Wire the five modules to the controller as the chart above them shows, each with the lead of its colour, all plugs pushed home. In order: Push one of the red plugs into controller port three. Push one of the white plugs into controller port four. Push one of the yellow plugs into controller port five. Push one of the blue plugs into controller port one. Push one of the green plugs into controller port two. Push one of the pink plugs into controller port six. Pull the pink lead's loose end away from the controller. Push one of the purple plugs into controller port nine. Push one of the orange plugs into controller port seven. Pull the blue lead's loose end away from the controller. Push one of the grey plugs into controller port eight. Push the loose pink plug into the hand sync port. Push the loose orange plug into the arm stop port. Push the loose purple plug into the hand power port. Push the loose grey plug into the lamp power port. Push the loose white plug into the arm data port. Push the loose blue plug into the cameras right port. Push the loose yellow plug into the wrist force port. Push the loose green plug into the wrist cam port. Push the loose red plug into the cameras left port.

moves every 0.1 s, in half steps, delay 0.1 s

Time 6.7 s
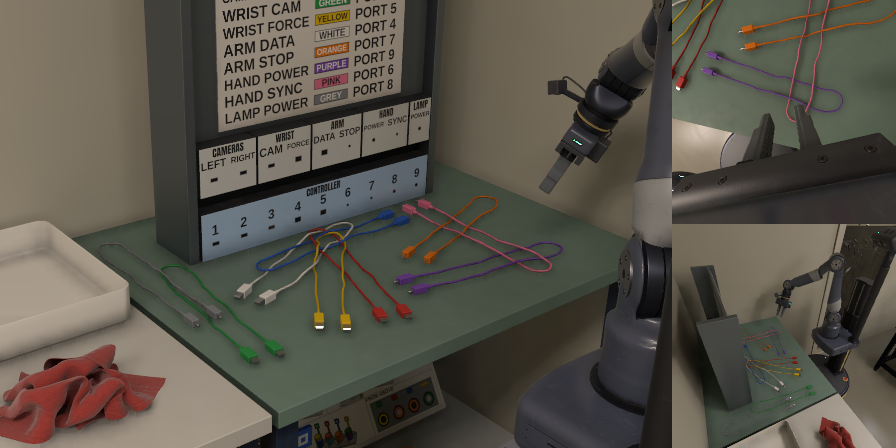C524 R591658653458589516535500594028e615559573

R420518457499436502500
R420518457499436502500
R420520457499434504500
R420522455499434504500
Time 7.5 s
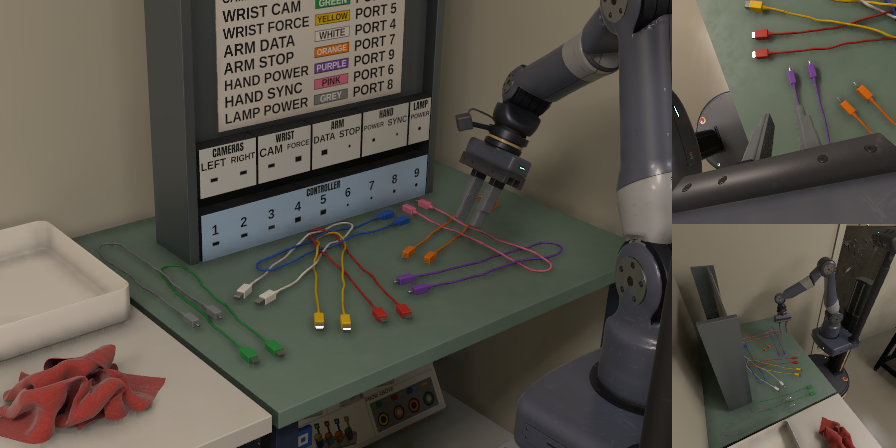C524 R556667635462588473441500581028e604564587

R425524459497436501500
R429526461499436502500
R431526461499436502500
R431526461497436501500
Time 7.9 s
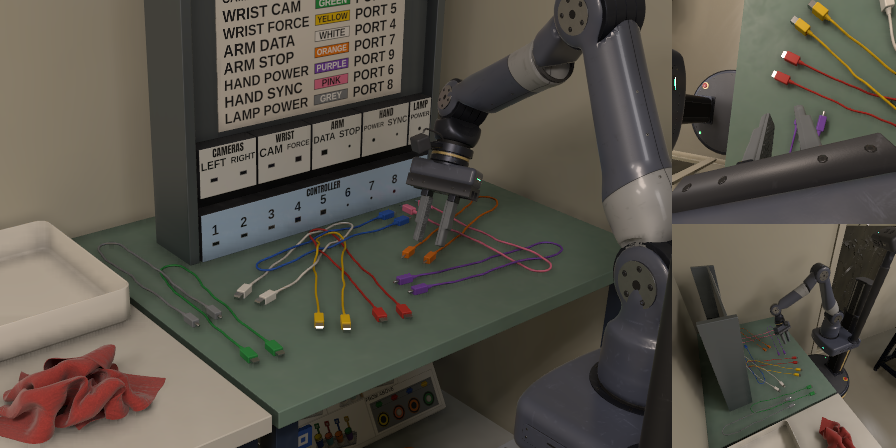C524 R540673626479588457410500543028e591570594

R430526463497436501500
R430528463497436501500
R437530463497436501500
R450532466500442500500
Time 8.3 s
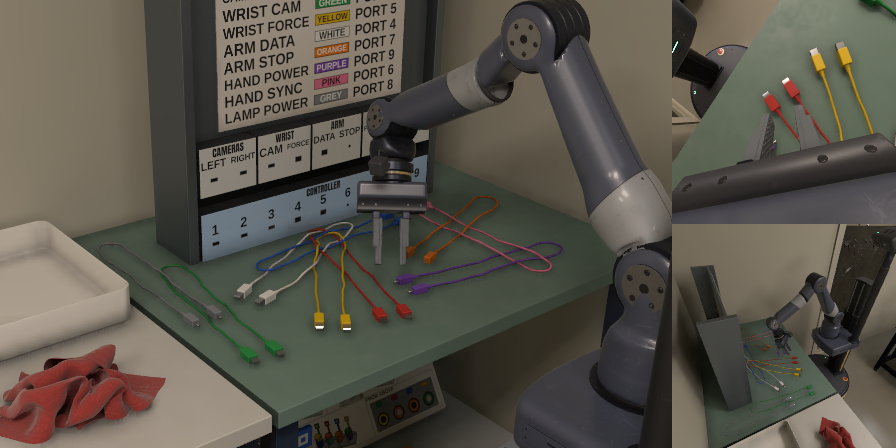C524 R524679618503587450400500495028e574579598

R479530474500460500500
R500526481499476502500
R507514492499490502500
hold
